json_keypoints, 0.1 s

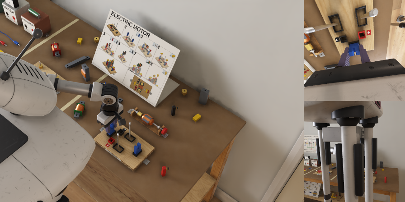R 580 87 867, 1 0 -100, -100 0 -1, 29. Base. Camera -135 -620 2277, 52 37 -77, 63 -78 5
{"arm": {"points": [579.6, 86.4, 986.7, 605.0, 86.6, 866.9, 555.8, 86.6, 866.6]}, "base": [0.0, 0.0, 0.000]}

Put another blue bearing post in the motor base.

{"arm": {"points": [579.5, 86.4, 986.5, 609.9, 86.5, 866.8, 550.7, 86.5, 866.3]}}
